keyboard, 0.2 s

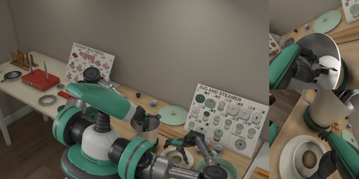R 202 1188 1190, 0 100 -1, -65 0 76, 96, tips 15 -32 111, 21 125 111, 4 125 113, -12 126 109, -29 121 88. L 40 1119 1328, 2 100 1, -19 1 -98, 14, tips 16 -32 124, 24 -59 125, 6 -61 125, -9 -40 61, -21 -40 55. Base. Camera 1234, -1 54 84, 100 2 0

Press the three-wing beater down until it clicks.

L> r4 x13 thumb 0 -4 -2 index 0 2 -1 middle 0 2 -1 ring 0 0 -2 little 0 0 -1
